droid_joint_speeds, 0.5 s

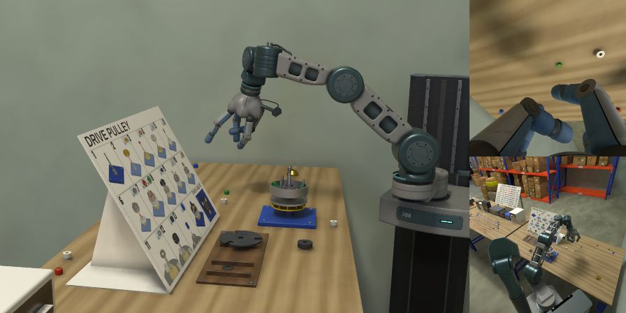R joints -2 67 41 43 64 74 -89, 315 -499 174, -14 -30 -94, 76 -64 10, 49, tips 0 29 121, 20 0 158, 0 96 156, -20 0 158. Torso joints 535. Base. Camera 1741 346 473, -84 -50 -21, -52 86 1

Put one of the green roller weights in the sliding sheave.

[0.50, -0.28, 0.51, -0.64, -0.06, -0.21, 0.68, 0.67, 0.000, 0.000, 0.000, 0.000, 0.000, 0.000, 0.000, 0.003, -0.001, 0.000, 0.000, 0.000, -0.001, 0.000, 0.000, 0.000]
